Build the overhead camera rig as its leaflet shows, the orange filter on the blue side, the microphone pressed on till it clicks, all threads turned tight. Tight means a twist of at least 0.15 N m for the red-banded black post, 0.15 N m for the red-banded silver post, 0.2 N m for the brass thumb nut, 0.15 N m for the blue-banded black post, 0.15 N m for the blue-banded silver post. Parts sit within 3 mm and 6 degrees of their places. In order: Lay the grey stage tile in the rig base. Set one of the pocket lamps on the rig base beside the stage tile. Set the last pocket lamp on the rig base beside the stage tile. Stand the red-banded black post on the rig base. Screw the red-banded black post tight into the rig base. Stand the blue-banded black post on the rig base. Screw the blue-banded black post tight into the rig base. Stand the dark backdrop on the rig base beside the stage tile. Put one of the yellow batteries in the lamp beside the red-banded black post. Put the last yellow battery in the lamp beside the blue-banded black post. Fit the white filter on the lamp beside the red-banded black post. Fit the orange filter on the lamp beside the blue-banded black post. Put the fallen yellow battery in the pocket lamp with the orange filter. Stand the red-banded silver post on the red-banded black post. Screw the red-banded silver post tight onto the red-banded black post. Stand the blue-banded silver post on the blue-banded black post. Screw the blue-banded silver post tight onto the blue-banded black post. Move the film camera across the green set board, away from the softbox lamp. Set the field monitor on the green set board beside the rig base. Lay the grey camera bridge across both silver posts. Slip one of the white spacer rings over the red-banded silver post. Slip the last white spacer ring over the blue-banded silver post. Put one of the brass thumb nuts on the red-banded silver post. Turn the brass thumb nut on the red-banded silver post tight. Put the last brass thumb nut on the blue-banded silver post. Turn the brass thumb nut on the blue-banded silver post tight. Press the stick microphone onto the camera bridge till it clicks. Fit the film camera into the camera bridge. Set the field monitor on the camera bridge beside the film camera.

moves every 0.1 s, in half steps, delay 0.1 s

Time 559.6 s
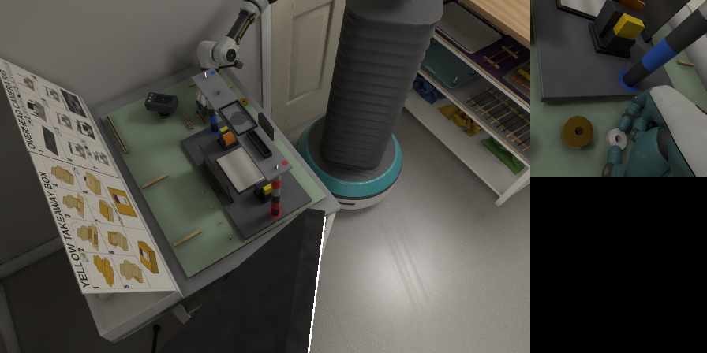C558 R446787490500600500487500401010t517528607i518563608m506544574r490540566l478539559e498710570

Rt500504498i501495498m500500497r500500497l501500497
Rm500500497r500500497
Rm500500497r500500497l500500498
Rm500500497r500500497l500500498
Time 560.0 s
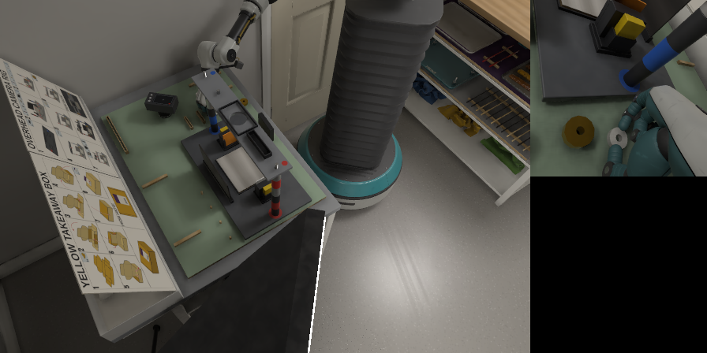C558 R446787491500600500487500401010t517529606i518564608m506544570r490540562l479539556e498711571

hold
Rm500500497r500501498l500501498
hold
hold
R503474500m500501499r500501499l500501499
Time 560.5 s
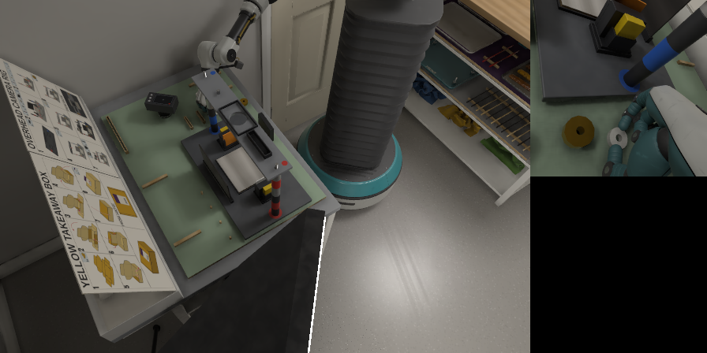C558 R446787491500600500487500401010t517529606i518564608m506544566r490541559l479540553e498711571

R500448497
R484420488498506499500
R469408477498512496500r499501499
R458400469499516494500
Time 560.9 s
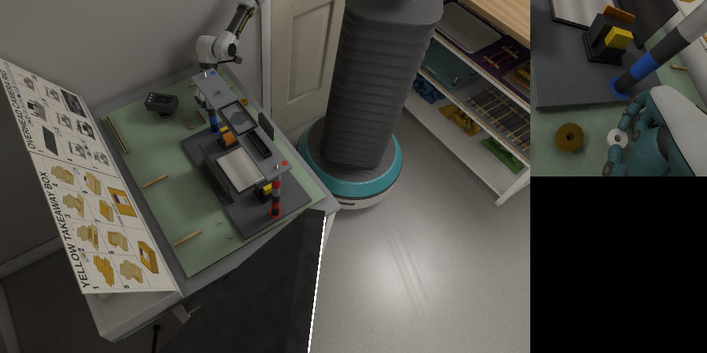C558 R445779490500600500486500401010t518529607i518564608m506545565r490541558l478541553e494706574

R456398465499518494500
R458396466498518496500
R462396467500516497500
R467394468500514500500
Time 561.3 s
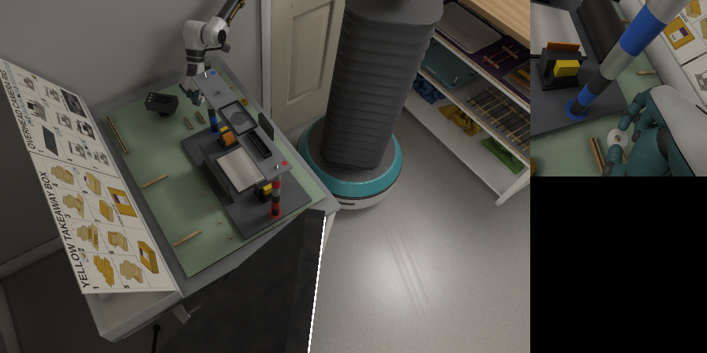C558 R436760483504600498474499403010t518529607i518564608m506545565r490542557l478541552e488698570

R471390469500514500500
R477390471502512501500
R484388471503512502500
R495388469505512504500
